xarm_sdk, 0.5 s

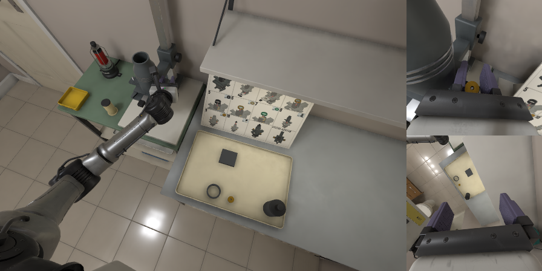R 554 18 711, 6 15 -99, 97 -23 2, 94. L 614 354 220, 89 35 -31, 36 -93 0, 28. Base. Head 24 66. Camera 214 24 817, 37 17 -91, 41 -91 0
right.set_servo_cartesian([554.1, 18.0, 710.6, 178.7, -9.3, 76.7])
right.set_gripper_position(850)
left.set_servo_cartesian([613.5, 353.8, 220.2, -179.8, -72.2, 21.0])
left.set_gripper_position(251)
base.move(0.0, 0.0, 0.0)
head.move(24.1, 66.0)

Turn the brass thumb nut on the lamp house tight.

right.set_servo_cartesian([554.0, 18.3, 710.7, 178.7, -9.3, 76.7])
left.set_servo_cartesian([585.0, 344.8, 220.7, -179.9, -72.2, 21.1])
